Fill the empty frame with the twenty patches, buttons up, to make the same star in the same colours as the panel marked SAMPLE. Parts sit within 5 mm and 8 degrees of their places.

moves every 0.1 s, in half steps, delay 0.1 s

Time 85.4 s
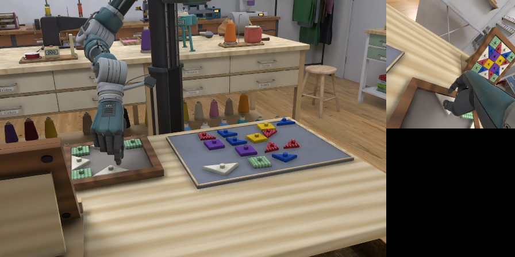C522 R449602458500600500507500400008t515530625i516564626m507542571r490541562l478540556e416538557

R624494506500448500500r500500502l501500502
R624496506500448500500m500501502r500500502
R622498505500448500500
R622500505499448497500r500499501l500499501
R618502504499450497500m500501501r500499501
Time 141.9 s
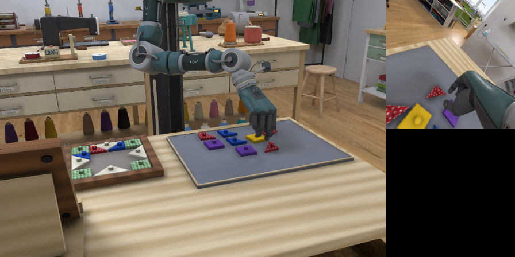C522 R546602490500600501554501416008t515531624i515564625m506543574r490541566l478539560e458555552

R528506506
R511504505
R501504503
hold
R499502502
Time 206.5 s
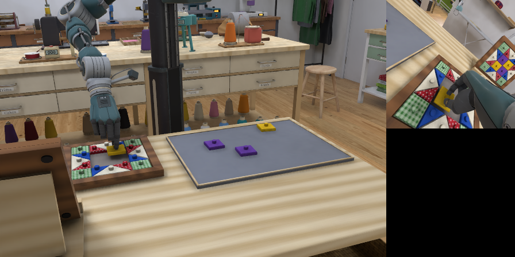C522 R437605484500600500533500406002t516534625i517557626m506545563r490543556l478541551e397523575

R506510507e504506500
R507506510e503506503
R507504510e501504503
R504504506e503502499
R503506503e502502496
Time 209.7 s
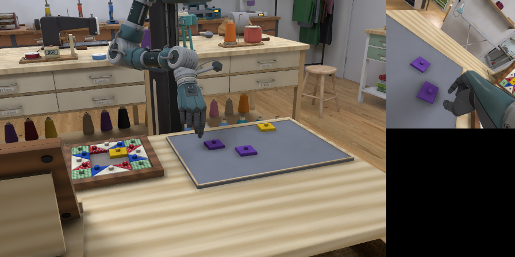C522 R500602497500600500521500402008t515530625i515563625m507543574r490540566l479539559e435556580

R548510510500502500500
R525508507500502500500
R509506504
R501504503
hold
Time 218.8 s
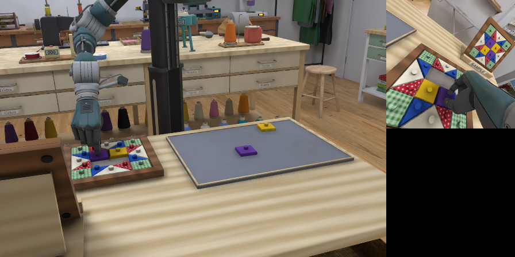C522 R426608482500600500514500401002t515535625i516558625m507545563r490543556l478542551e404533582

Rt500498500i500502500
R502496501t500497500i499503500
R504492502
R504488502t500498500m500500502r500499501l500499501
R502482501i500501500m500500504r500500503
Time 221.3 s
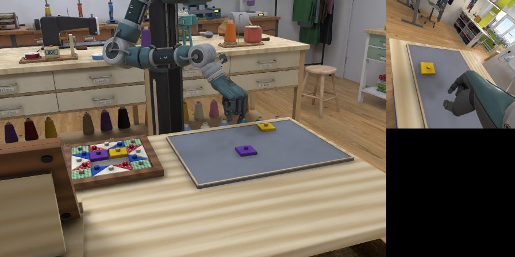C522 R530601522500600499586500449008t515530625i515563626m506543574r490540566l478539559e435555569

R595508537501476498500
R572508529501482498500
R550508520500488500500
R525508513500494500500
R510506507
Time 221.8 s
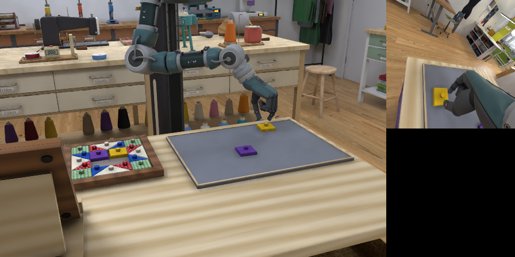C522 R554603530500600500594500467008t515530625i515563626m506543574r490540566l478539559e453559564

R503504503
R501502503
hold
hold
hold
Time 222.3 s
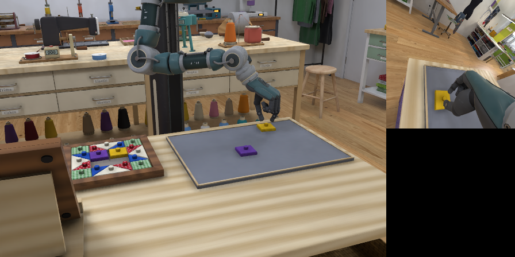C522 R555604531500600500595500467008t515530625i515563626m506543574r490540566l478539559e454559564

hold
hold
R498500504
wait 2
R499498502
hold
R499500502
R501506503
R502512501
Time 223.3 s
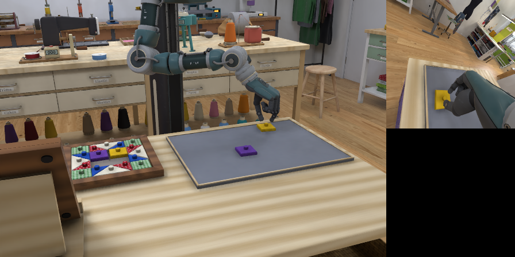C522 R555604531500600500595500467008t515530625i515563626m506543574r490540566l478539559e454559564

R502514501
R501516503
R501512503
R499508502
R499504502
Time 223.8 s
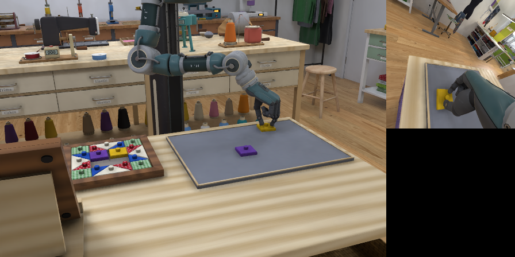C522 R555608531500600500595500467008t515530625i515563626m506543574r490540566l478539559e454559565

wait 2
Rt500506500i500494500
R498504504
Rt500506500i501494500
R501506503t500505499i501494499
Rt501505499i501496499
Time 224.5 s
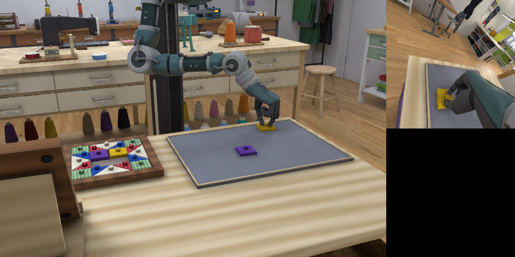C522 R555608531500600500595500467003t515533625i516558626m506543574r490540566l478539559e454559565

Rt501511497i501492497m500500498r500500498l501500499
Rt502517495i502487495m500500497r500500497l501500497
Rt502518494i502486495m500500497
R499502502m500500497r500500497l501500497
R499498502m500500497r500500497
R501488503i503485494m500500497l500500498
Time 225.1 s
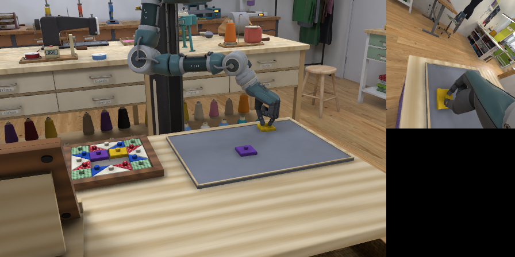C522 R555608531500600500595500468001t515534625i516557626m506544571r490540563l479539556e454559565

R500478504m500500497r500500497l500500498
R492470492500502500500
R477470473500508500500m500500497r500501497l500501498
R457472444501518498500
R438476418500528500500m500500497r500501498l500501498
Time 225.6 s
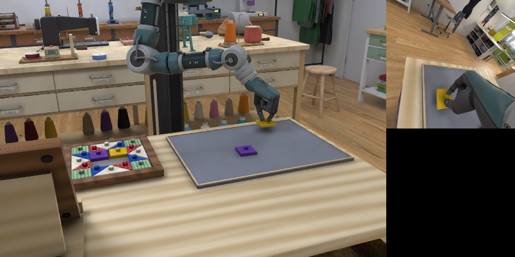C522 R553603528500600500594500465001t515535625i517557626m507544567r490540559l479540553e453559563

R422482405500534500500
R415488404500536500500
R409494408500538500500m500501498r499501499l500501499
R407496413498538499500
R406498422498538499500e470490509
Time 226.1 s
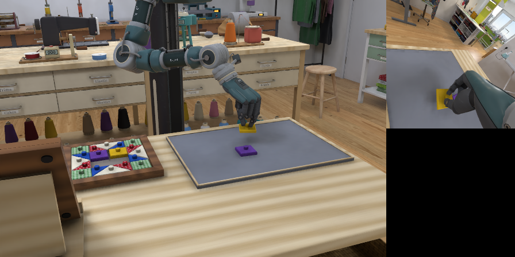C522 R533599504500600501579500438001t515535625i517556626m507544564r490541557l478541551e443555560

R403498427499536502500e474492510
R398498434499536502500
R394498438500538500500
R392498446500538500500
R390500452499536502500
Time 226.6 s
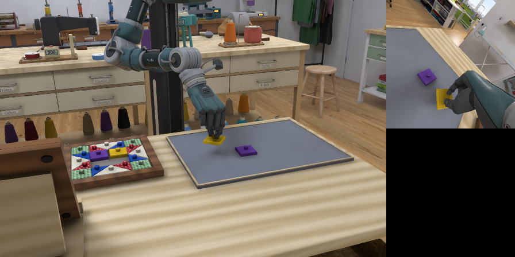C522 R506599484501600501553500415001t515535625i517556626m507545562r490542556l478542551e435553563

R385500458499536502500t503516495r500501499
R383498464498538499500
R379498471498538499500
R377498477499538502500
R375500482499536502500
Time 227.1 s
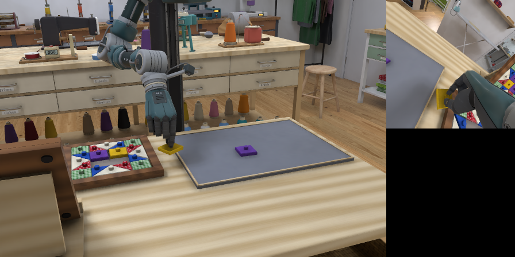C522 R474599472501600500521500402001t515534625i517556626m507545562r490543556l478542551e428551568

R374502489500536500500
R378502495500534500500
R388504501499532502500
R409506504499526502500
R435508504500518500500
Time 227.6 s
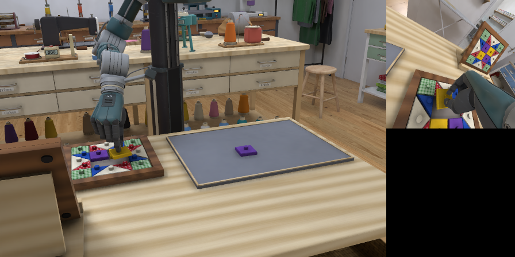C522 R441600469501600500489500401001t515534625i517556626m507545562r490543556l478542551e423549573

R460506502500512500500
R481506503
R495506502
R499504502
R502502501t503517495
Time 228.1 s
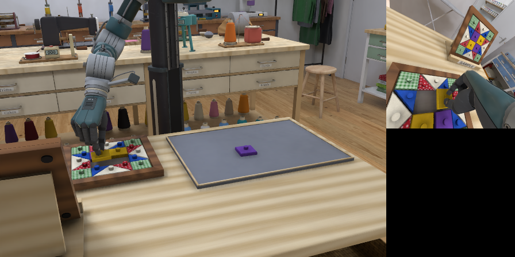C522 R431602470501600500479500402001t515534625i517556626m507545562r490543556l478542551e422548575

R502502501
hold
hold
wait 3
R501500503
R499504502500504500500
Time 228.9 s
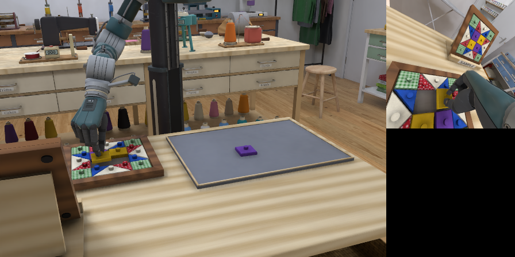C522 R431603470500600500479500402001t516535625i517557626m507545562r490543556l478542551e422548575

R497508503500506500500
R498508504
R501508503
R502510501
R500510500
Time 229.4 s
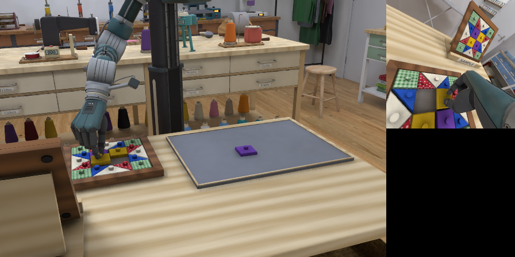C522 R430605470500600500477500403001t516535625i517557626m507545562r490543556l478542551e423549575

R498508499
R497506497
R498506495t504516494
R499506497
R498506499t503517494i501486495
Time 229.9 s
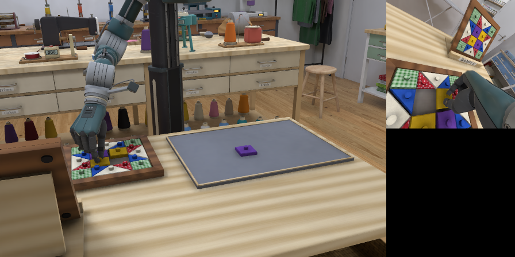C522 R430607469501600500477500403002t516534625i517556625m507545562r490543556l478542551e424549574

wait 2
Rt502517495i502489496
R499502502t501508498i501495498
R499500502t500500499i500501500
Rt500499500
Rt500499500i499502500
R501498503t500499500i499502500
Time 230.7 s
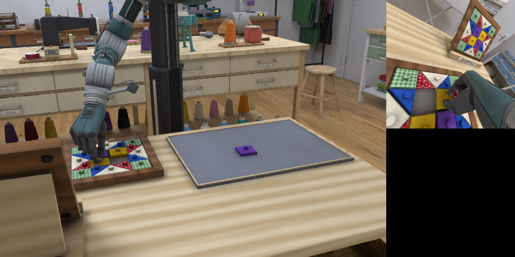C522 R430608469501600500477500403004t517531625i516556625m507545562r490543556l478542551e424549574

R501496503t500497500i500504500
R502492501t499496499i499505500m500500502r500499502l500499501
R502486501t498499499i499505500m500499507r500498506l501498505
R501482503m500499505r500499504l500499504
R505478504t499502500m500499507r500499507l501499506
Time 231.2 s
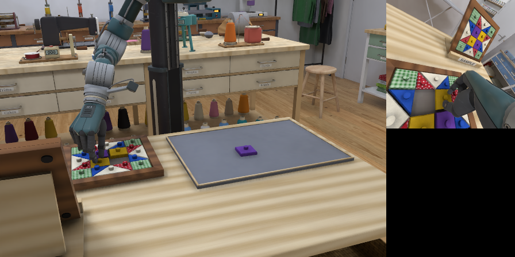C522 R430606469500600500477500403010t516528624i515562625m507544565r490541558l478541552e424549574

R524478506500496500500m500500505
R548482510500492500500m499500505r500499505l501499504
R582488516499488502500r500500502
R611490520499484502500m500500502
R626494522500480500500m500500501e526516496
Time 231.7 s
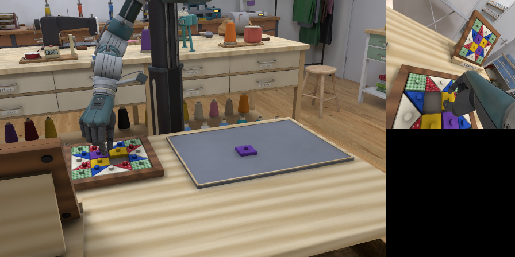C522 R439602471500600500482500402008t515530624i515563625m506543573r490540566l479539559e425550576

R627496523500480500500e528514490
R625500524502480501500e537516490
R627500525501480498500
R627500523501480498500
R626500522500480500500
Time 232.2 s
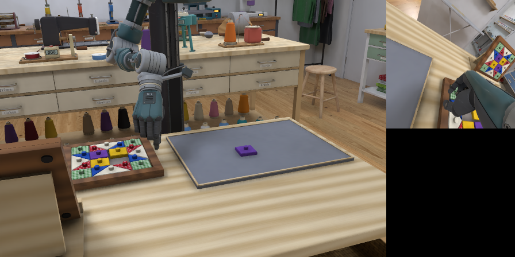C522 R473601477500600500500500400008t515530624i515563625m506543574r490540566l479539559e435555575

R626498522500480500500
R625500524500480500500
R625502524500480500500
R621504522500480500500
R609506519500482500500
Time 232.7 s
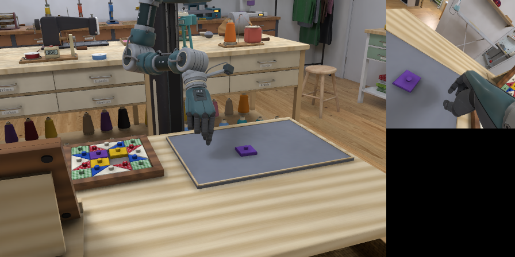C522 R507601483500600500519500402008t515530624i515563625m506543574r490540566l479539559e450560570

R595508518501484498500
R572508516501488498500
R549508513500492500500
R527508508
R512506503
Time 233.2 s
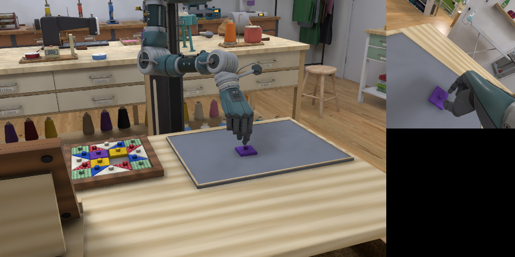C522 R530603487499600500532501405008t515530624i515563625m506543574r490540566l479539559e463561567

hold
R499500502
R499500502
hold
hold
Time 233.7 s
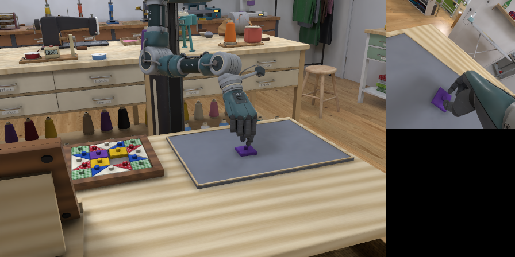C522 R531604487500600500532500405008t515530624i515563625m506543574r490540566l479539559e464561567

hold
R501506503e491498492
R504512502e488498488
R504518502e492498492
R503518503
R501514503
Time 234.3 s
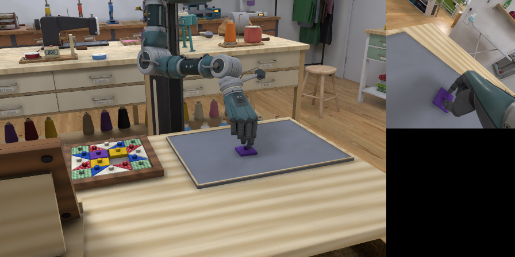C522 R532607487500600500532500405008t515530624i515563625m506543574r490540566l479539559e463561565

R499510502
hold
hold
Rt500505500i501495500
hold
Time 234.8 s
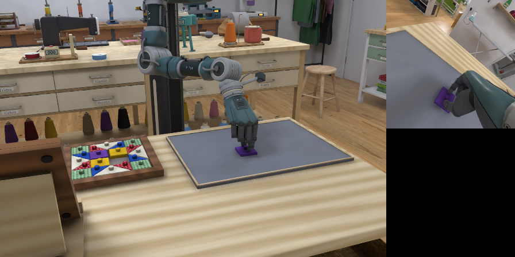C522 R532609487500600500532500405009t515530624i515563625m506543574r490540566l479539559e463560565

R498504504i501495500
Rt500507499i500495500
Ri500495500
Rt500503500i500499500
Rt500507498i501495498
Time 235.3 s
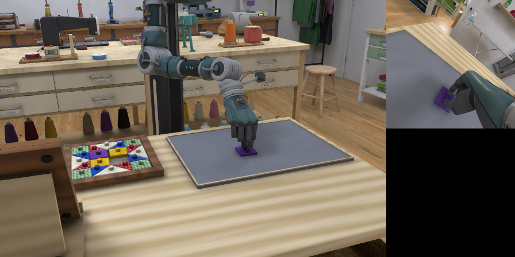C522 R532608487500600500532500405003t515532625i516557626m506543574r490540566l479539559e463560565

Rt501513496i502490496m500500497r500500497l500500498
Rt501517494i502486494l501500497
Rt501516495m500500497r500500497
R499502502i502486495m500500497r500500497l501501497
R499496502m500500497
R499486502m500500497r500500497l500500498
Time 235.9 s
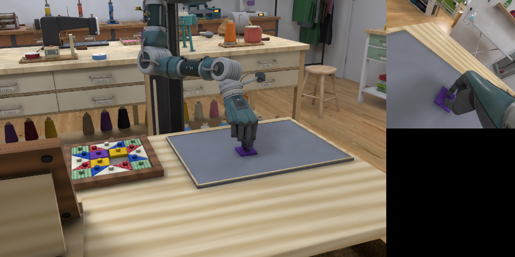C522 R532609487500600500532500405001t515534624i516556625m506544570r490540562l479539556e463560565

R500476504m500500497r500501497l500500498
R489470495
R469468480498498499500m500500497r500501497l500501498
R439472460
R408476445m500500497r500501498
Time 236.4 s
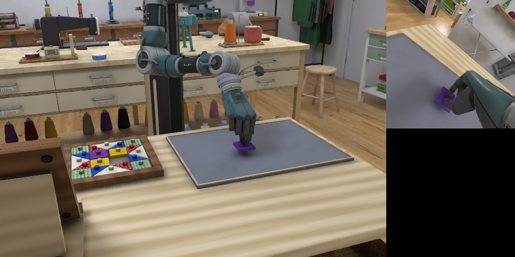C522 R529603484500600500532500405001t515534624i516556626m506544566r490541558l479540553e460560564

R388480438500498500500m500501498l500501499
R379486443
R378492455500498500500m500501499r499501499l500501499
R377496468498498499500
R375496480498496499500
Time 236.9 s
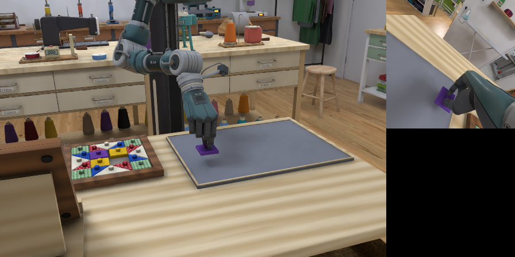C522 R500600469500600501533501406002t515534624i516556626m506545563r490542556l478541551e441554557

R373498490
R371498500
R372502514500498500500
R378504523
R389504528499498502500
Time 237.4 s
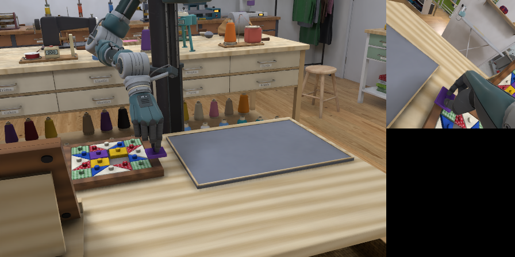C522 R465600467500600500536500407002t515534624i516556626m506545563r490543556l478542551e419543562

R411506529
R435508524
R460508517500500500500
R481508509
R494508504
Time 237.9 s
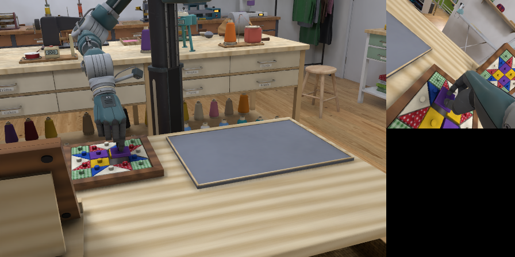C522 R443601473500600500536500407002t515534624i516556626m506545563r490543556l478542551e408536571

hold
R504502502
R504502502
hold
hold
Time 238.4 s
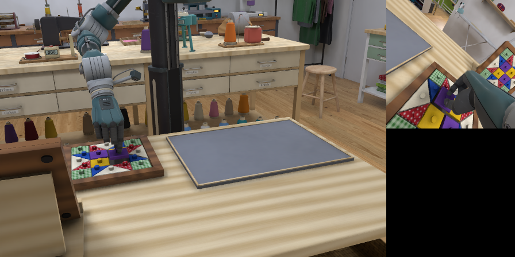C522 R442603473500600500536500407002t515534624i516556626m506545563r490543556l478542551e408536571

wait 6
R502502501
R504506502500502500500
R504510502
R501512503t503515495r500501500
R499510502
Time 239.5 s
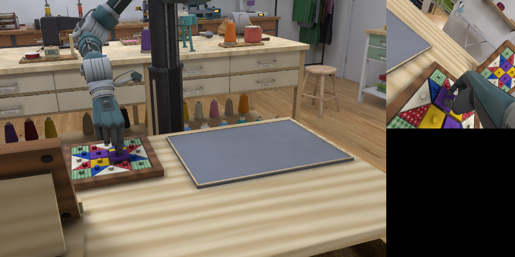C522 R443604473500600500536500407002t515534624i516556626m506545563r490543556l478542551e409537571

R501510503
R504508500
R505506498
R503506497
R502508501
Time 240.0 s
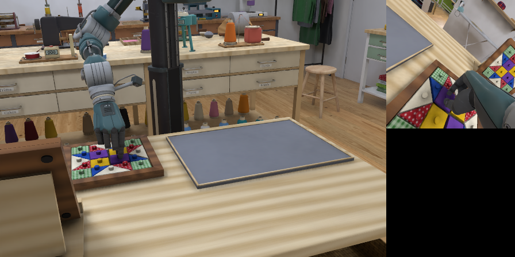C522 R443607473500600500536500407002t516534624i516556626m506545563r490543556l478542551e410538571

R502506501
hold
hold
Rt500508498i501493498
R501500503t500501500i500500501
Rt500499500i500501500
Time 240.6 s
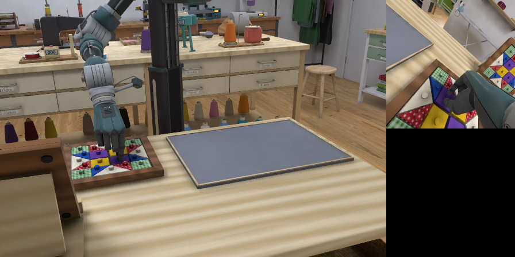C522 R443608473500600500536500407002t516534625i516557626m506545563r490543556l478542551e410538570

Rt500498500i500501500
R503500503t500498500i500502499
R503496503t500497500i499503500
R501492503t500495500i499504499
R502488501t500497500i499504500m500500502r500499501l500499501
